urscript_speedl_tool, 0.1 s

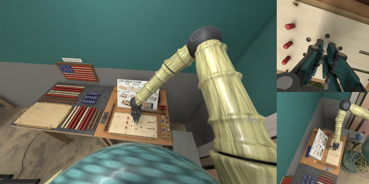R -18 756 397, 0 100 -1, 99 0 -11, 10. Base. Camera 1684, 0 72 69, 100 0 0

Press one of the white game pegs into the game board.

speedl(in_tool([0.031, -0.107, 0.043, 0.00, 0.00, 0.00]), a=5)
rq_move(255)
set_base([0.000, 0.000, 0.00])
